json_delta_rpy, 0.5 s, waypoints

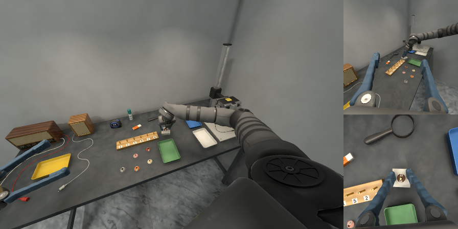R 615 -339 39, 41 -14 -90, -32 -95 0, 32. L 481 149 285, 34 -94 -7, -93 -32 -18, 124. Camera 92 -47 638, 65 -43 -63, -55 -84 0

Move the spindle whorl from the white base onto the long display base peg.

{"right": {"position": {"x": 0.0, "y": 0.0, "z": 1.0}, "grip": 0.19}}
